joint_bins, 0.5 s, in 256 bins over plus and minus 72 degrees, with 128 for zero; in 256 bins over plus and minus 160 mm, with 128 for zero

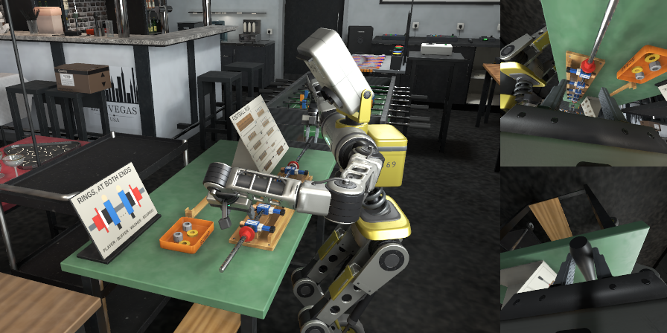R joints -14 113 -92 56 22 79 8, 54 -688 46, 12 33 -94, -94 35 1, 32. L joints 103 69 -97 88 135 -94 -88, 404 290 171, -22 -60 -77, 94 -35 0, 60. Torso joints 345. Base. Camera 391 1353 740, -1 -93 -38, -100 2 0

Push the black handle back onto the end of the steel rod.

127 134 130 139 127 122 127 0 128 128 128 128 128 128 128 140 128 128 128 128
